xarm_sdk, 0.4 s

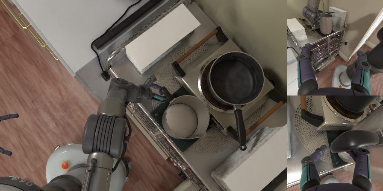R 433 -272 846, 27 -70 -66, -66 -63 41, 32, tips 0 -22 96, 8 21 97, -8 21 97. L 209 95 984, 11 -93 -34, -99 -13 2, 83, tips 0 50 96, 8 -49 97, -8 -49 97. Camera 267 -242 1741, 16 3 -99, 22 -98 1
right.set_servo_cartesian([432.8, -271.9, 845.5, 148.2, -39.3, -24.8])
right.set_gripper_position(329)
right.move_thumb(0.0, -22.1, 96.1)
right.move_index(7.6, 21.4, 96.6)
right.move_middle(-7.6, 21.4, 96.6)
left.set_servo_cartesian([208.8, 95.4, 984.0, 175.9, -70.2, -78.7])
left.set_gripper_position(850)
left.move_thumb(0.0, 50.0, 96.0)
left.move_index(7.6, -49.4, 96.7)
left.move_middle(-7.6, -49.4, 96.7)

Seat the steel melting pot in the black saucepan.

right.set_servo_cartesian([433.0, -271.8, 845.8, 148.2, -39.3, -24.9])
right.set_gripper_position(224)
right.move_thumb(0.0, -17.1, 96.1)
right.move_index(7.6, 16.5, 96.6)
right.move_middle(-7.6, 16.5, 96.6)
left.set_servo_cartesian([208.8, 95.5, 984.0, 175.9, -70.2, -78.8])
